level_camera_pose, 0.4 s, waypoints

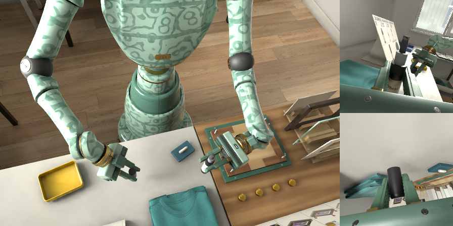R -61 884 275, 69 71 -17, 25 0 97, 24. L 163 773 276, -88 0 -48, -48 -1 88, 24. Base. Camera 945, 6 86 50, 100 -7 0
R485721319569571483525500597024 L541693319412500452452499588024 B500500500

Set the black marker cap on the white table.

R484727319569571483525499597000 L541693319412501452452499588000
